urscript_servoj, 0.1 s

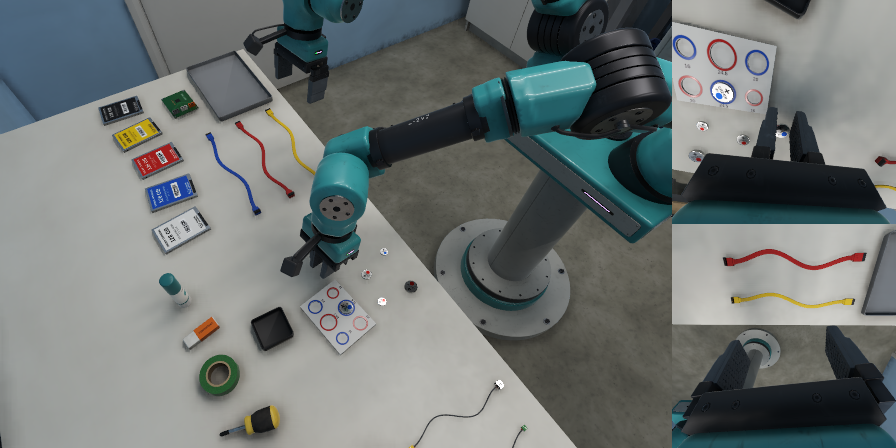R joints 1 29 95 -24 47 3, 662 -356 174, 18 3 -98, 16 -99 0, 94. L joints -23 67 60 -31 54 49, 805 -33 45, 20 3 -98, 15 -99 0, 19. Camera 967 275 702, -29 -47 -83, -84 54 -1
servoj([0.0165, 0.5071, 1.6569, -0.4274, 0.8281, 0.0550]) # right
rq_move(1) # right
servoj([-0.4089, 1.1718, 1.0513, -0.5367, 0.9492, 0.8496]) # left
rq_move(204) # left

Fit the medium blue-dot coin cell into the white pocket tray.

servoj([-0.3583, 1.2471, 0.8442, -0.5012, 1.0431, 0.7304]) # left
rq_move(220) # left
